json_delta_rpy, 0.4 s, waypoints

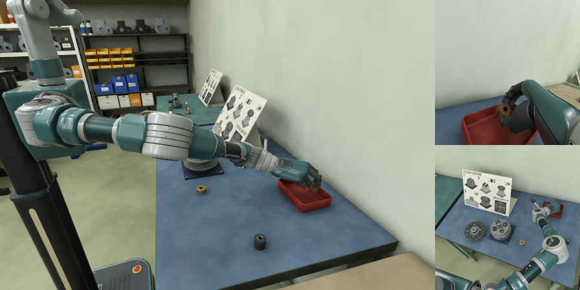R 780 -325 56, 62 -11 -78, 48 -74 48, 23, tips 15 28 124, 24 65 125, 6 65 124, -10 43 56, -22 42 51. Base. Camera 310 -816 480, 28 87 -41, 95 -32 -3

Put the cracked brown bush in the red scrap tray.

{"arm": {"position": {"x": 0.3, "y": -0.4, "z": -15.4}, "grip": 0.25, "thumb": {"thumb_x": -0.1, "thumb_y": -1.3, "thumb_z": 0.2}, "index": {"index_x": 0.0, "index_y": 1.5, "index_z": 0.1}, "middle": {"middle_x": 0.0, "middle_y": 1.2, "middle_z": 0.3}, "ring": {"ring_x": -0.3, "ring_y": -0.5, "ring_z": 0.3}, "little": {"little_x": 0.4, "little_y": 0.0, "little_z": 0.1}}, "base": {"forward": -0.1, "left": -0.1, "turn_left": 0.0}}
